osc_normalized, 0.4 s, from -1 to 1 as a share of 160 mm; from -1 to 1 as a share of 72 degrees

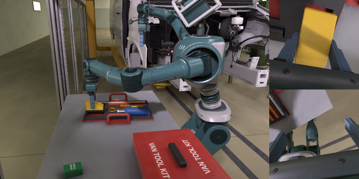R 350 -226 343, 0 0 -100, 0 -100 0, 110. L 559 177 79, 0 0 -100, -21 98 0, 52. Base. Camera 193 1206 518, 14 -94 -32, -99 -14 0

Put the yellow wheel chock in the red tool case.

[0.000, 0.000, 0.000, 0.000, 0.000, 0.000, -1.00, -0.001, -0.003, -0.024, 0.000, 0.000, 0.000, 0.22, 0.000, 0.000, 0.000]
